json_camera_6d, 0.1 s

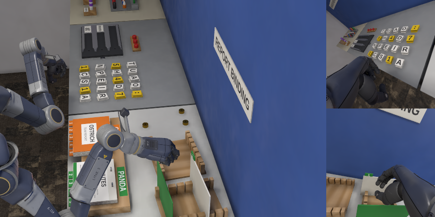R 13 156 1620, 30 49 82, 96 -16 -25, 12, tips 14 34 124, 24 60 125, 7 60 125, -10 40 66, -21 39 59. L -448 -122 2134, 1 82 58, -45 52 -73, 17, tips 17 -24 106, 17 -70 107, 6 -44 74, -10 -40 66, -22 -40 59. Base. Camera 2135, 0 -81 -58
{"right": {"position": [0.013, 0.156, 1.620], "rotation": [-0.008, -0.856, 0.516, 0.955, -0.159, -0.250], "gripper": 0.012, "thumb": [0.014, 0.034, 0.124], "index": [0.024, 0.060, 0.125], "middle": [0.007, 0.060, 0.125], "ring": [-0.010, 0.040, 0.066], "little": [-0.021, 0.039, 0.059]}, "left": {"position": [-0.448, -0.122, 2.134], "rotation": [0.894, 0.253, -0.369, -0.447, 0.519, -0.729], "gripper": 0.017, "thumb": [0.017, -0.024, 0.106], "index": [0.017, -0.070, 0.107], "middle": [0.006, -0.044, 0.074], "ring": [-0.010, -0.040, 0.066], "little": [-0.022, -0.040, 0.059]}, "base": [0.000, 0.000, 0.000]}

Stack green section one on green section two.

{"right": {"position": [0.071, 0.162, 1.605], "rotation": [-0.055, -0.852, 0.520, 0.984, -0.134, -0.115], "gripper": 0.012, "thumb": [0.014, 0.033, 0.124], "index": [0.024, 0.060, 0.125], "middle": [0.007, 0.059, 0.125], "ring": [-0.010, 0.040, 0.065], "little": [-0.021, 0.039, 0.059]}, "left": {"position": [-0.448, -0.122, 2.134], "rotation": [0.894, 0.253, -0.369, -0.447, 0.518, -0.729], "gripper": 0.017, "thumb": [0.017, -0.025, 0.106], "index": [0.017, -0.069, 0.107], "middle": [0.006, -0.044, 0.073], "ring": [-0.010, -0.040, 0.065], "little": [-0.022, -0.040, 0.059]}, "base": [0.000, 0.000, 0.000]}
